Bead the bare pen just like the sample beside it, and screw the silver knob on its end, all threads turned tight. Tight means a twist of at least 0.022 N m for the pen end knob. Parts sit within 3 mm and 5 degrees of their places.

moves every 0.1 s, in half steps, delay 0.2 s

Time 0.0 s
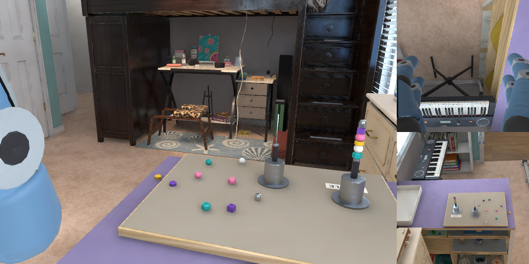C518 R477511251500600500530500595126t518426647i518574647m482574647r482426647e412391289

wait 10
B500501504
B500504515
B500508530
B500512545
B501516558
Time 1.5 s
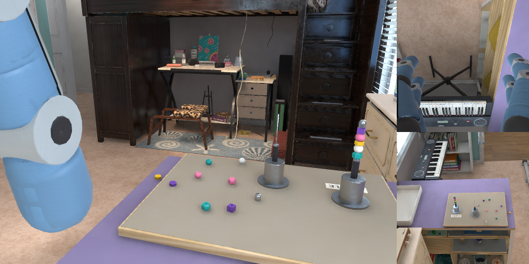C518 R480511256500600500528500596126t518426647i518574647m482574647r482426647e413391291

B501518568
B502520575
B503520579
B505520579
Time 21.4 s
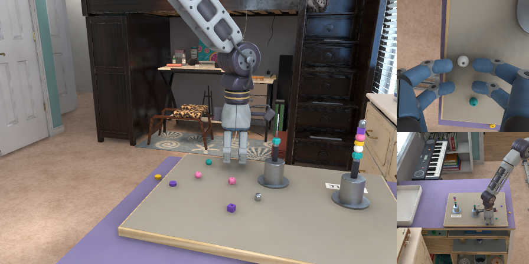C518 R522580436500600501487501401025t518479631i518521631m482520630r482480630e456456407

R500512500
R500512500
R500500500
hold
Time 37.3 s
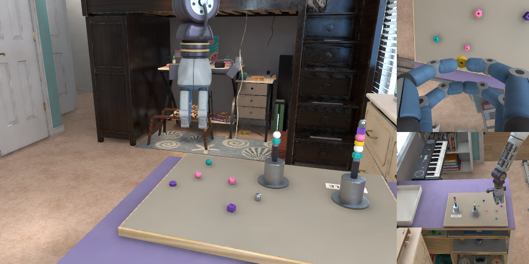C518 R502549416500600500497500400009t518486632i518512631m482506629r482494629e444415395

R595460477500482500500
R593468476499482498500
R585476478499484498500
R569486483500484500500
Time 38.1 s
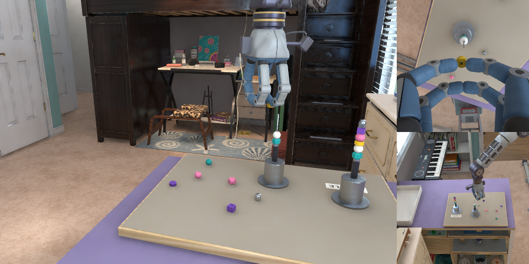C518 R533537408500600500520500402009t518486632i518512631m482506629r482494629e454430389

hold
R500500500
hold
hold
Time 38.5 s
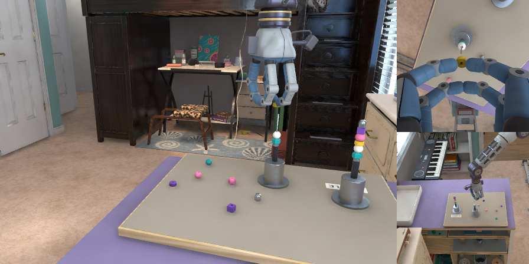C518 R534537408500600500522500402009t518486632i518512631m482506629r482494629e453429389

R503500501
R505504501
R508506502
R506508503
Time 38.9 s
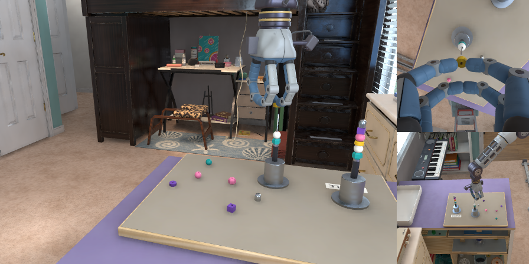C518 R535538408501600500522500402009t518486632i518512631m482506629r482494629e454430389

R503510501
R500512500
R500514500
R500512500
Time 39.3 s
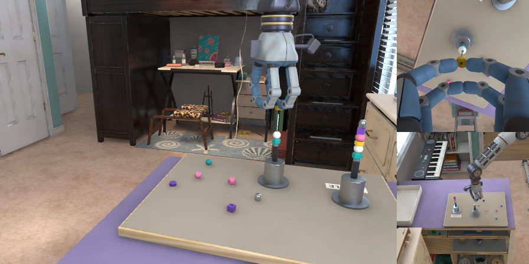C518 R536540408501600500522500402009t518486632i518512631m482506629r482494629e455432389

R500512500
R502512499
R500514500
R500512500
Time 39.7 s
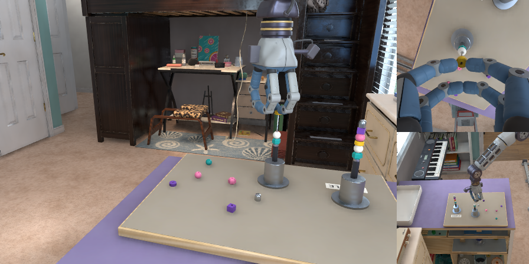C518 R536542408500600500522500402009t518486632i518512631m482506629r482494629e455434389

R500510500
R500512500
R500512500
R500514500
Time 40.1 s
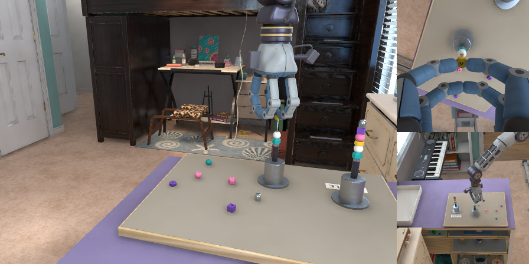C518 R536544408501600500522500402009t518486632i518512631m482506629r482494629e456435389

R500514500
R498512501
R498510501
R500512500
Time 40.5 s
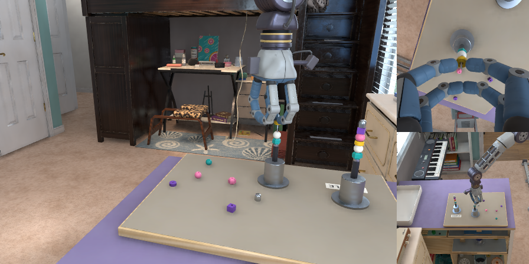C518 R536547408500600500522500402009t518486632i518512631m482506629r482494629e456437389

R500514500i500490495
R500512500
R500512500
R500512500
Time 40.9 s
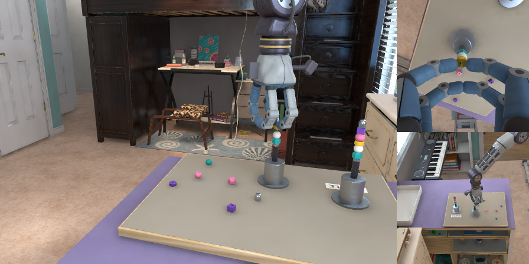C518 R536549408501600500522500402009t518486632i518512631m482506629r482494629e457438390

R500510500
R500506500
R500500500
hold
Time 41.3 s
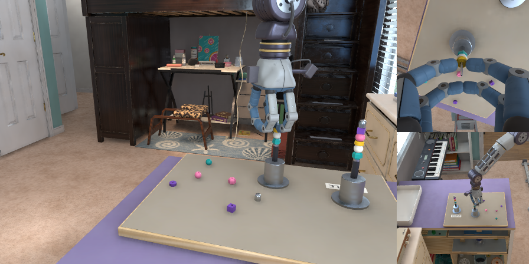C518 R536551408501600500522500402009t518486631i518512631m482506629r482494629e457439390

hold
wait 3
Rt500504498i500495497m500497498r500503498
Rt500500499i500499500m500499500r500501500
Rt500499500i500501500m500501500r500499500
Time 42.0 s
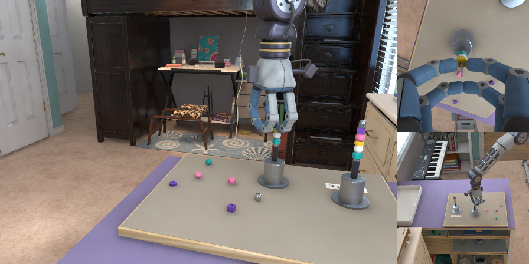C518 R536551408501600500522500402009t518486631i518512632m482506629r482494629e457439390

hold
Rt500498500i500502500m500501499r500499499
Rt500497500i500503500m500505500r500495500
Rt500495500i500506500m500509501r500491501
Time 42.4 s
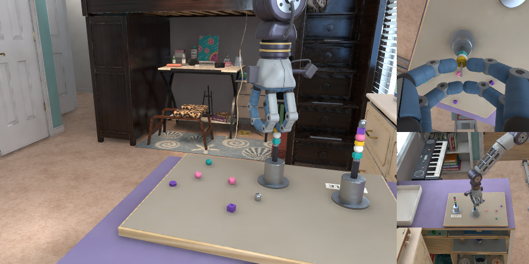C518 R536551408501600500522500402011t518486631i518513632m482507630r482493630e457439390

Rt500493500i500508499m500512501r500488501
Rt500496500i500506499
Rm500506500
hold
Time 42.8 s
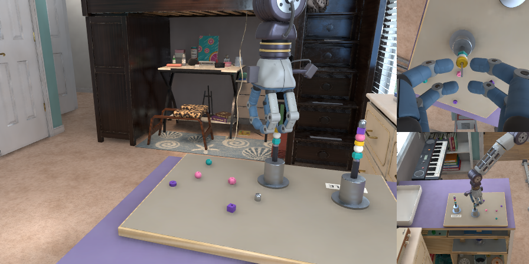C518 R536551408501600500522500402023t518480631i518519631m482516630r482484630e457439390

hold
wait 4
R500488500501500502500
R498474501501498502500
R493458500500492500500
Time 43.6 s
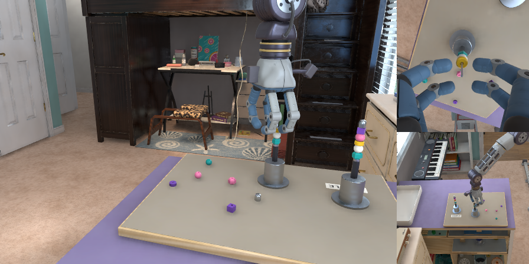C518 R536550409500600500522500402026t518479631i518521631m482520630r482480631e457439390

R479456500500484500500
R454484501500480500500
R430524506500478500500
R416554507500478500500
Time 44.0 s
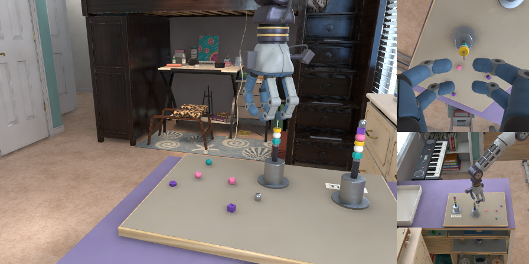C518 R531543409500600501531500405026t518479631i518521631m482520630r482480631e454431389

R419560508500478500500
R423564508501480502500
R425566507501480502500
R427568506500480500500
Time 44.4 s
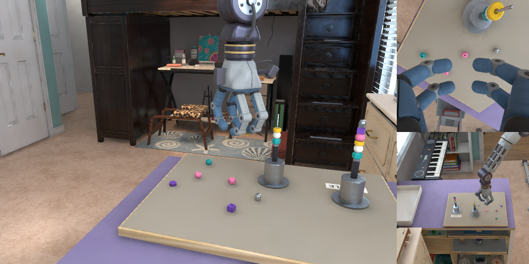C518 R515555410500600501545500411026t518479631i518521631m482520630r482480631e451426392

R430570506500478500500
R437566507500478500500
R446560504500478500500
R462544502500480500500
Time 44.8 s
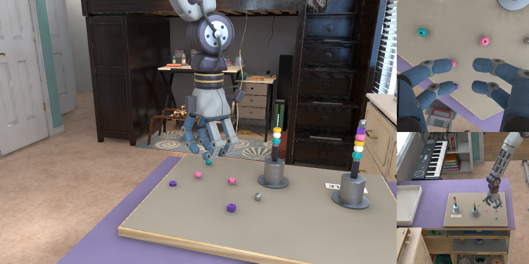C518 R501569411500600501558501418026t518479631i518521631m482520630r482480631e451428395

R477532500500480500500
R491516501
hold
hold
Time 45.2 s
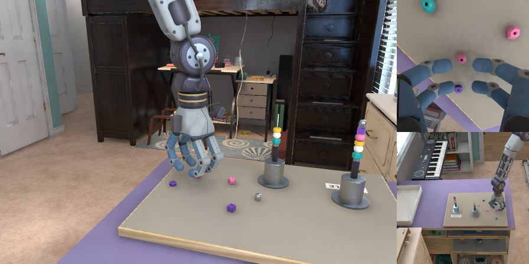C518 R496576412500600500567500426026t518479631i518521631m482520630r482480631e452431397

hold
R500502500
R497508499
R497512499
R500512500
R500512500500498500500
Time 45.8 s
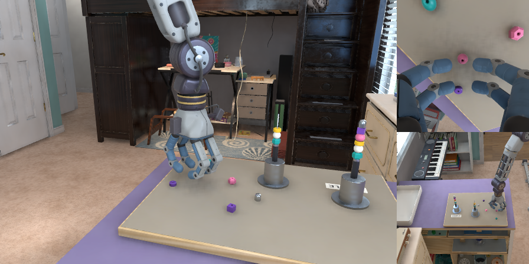C518 R495577412500600501567500426026t518479631i518521631m482520630r482480631e452432397

R500512500
R500512500
R501512502
R500512500
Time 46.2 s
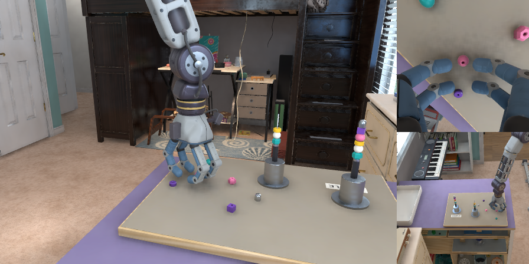C518 R495579412500600500568500427026t518479631i518521631m482520630r482480631e453434397

R500512500
R500510500
R500500500t500501500
hold
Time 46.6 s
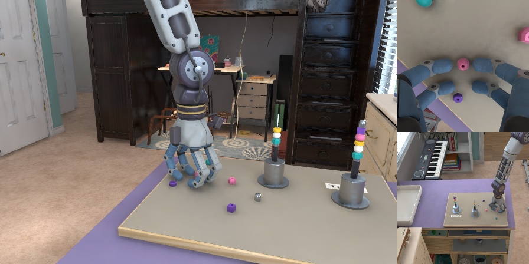C518 R495581412500600501568500427026t518479631i518521630m482520630r482480630e453435398

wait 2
Ri500499500
hold
Rt500502500m500499500r500501500
Rt500505500i500495500m500495500r500505500
hold
Rt500504500i500495500m500495500r500505500
Rt500503500i500495500m500495500r500505500
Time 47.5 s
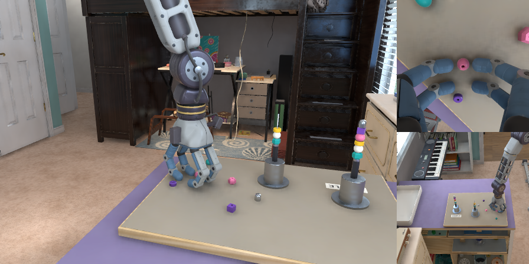C518 R495581412500600501568500427022t518481631i518520630m482519630r482481630e453435398

Ri500495500m500495500r500505500
Rt500498500i500498500m500495500r500505500
Ri500501500m500495500r500505500
Rm500495500r500505500
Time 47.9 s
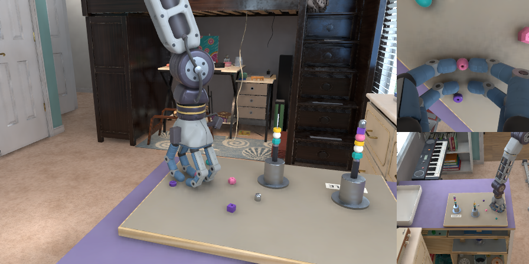C518 R495581412500600501568500427013t518485631i518514631m482513630r482488630e453435397

Rm500495500r500505500
Rm500495500r500505500
Rt500503499i500497499m500499499r500502499
Rt500506498i500493497m500496497r500504497
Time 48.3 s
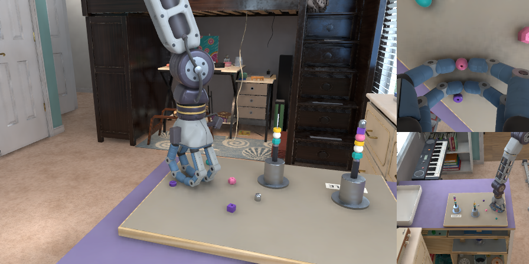C518 R495581412500600501568500427016t518483631i518515631m482507631r482493631e453435398

Rt500508497i500490496m500492495r500507495
R500498500t500506498i500492497m500493496r500506496
R500488500r500506497
R503476498500498500500
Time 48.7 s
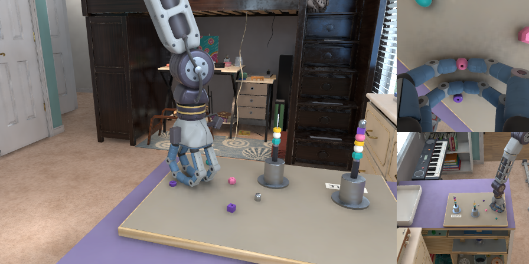C518 R495581412500600500568500427010t518486630i518513630m482506630r482494630e453435398

R514456496500488500500i500492496
R526440494500474500500t500505497r500507496
R542422492500466500500m500493496
R554414489500464500500
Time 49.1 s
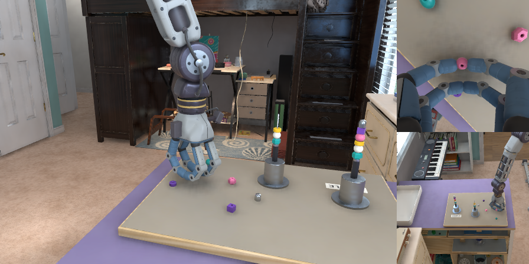C518 R497575411500600501572500430010t518486631i518513630m482506630r482494630e452430396

R563410489498464501500
R567412488498464501500
R572416488500466500500
R575420486500466500500
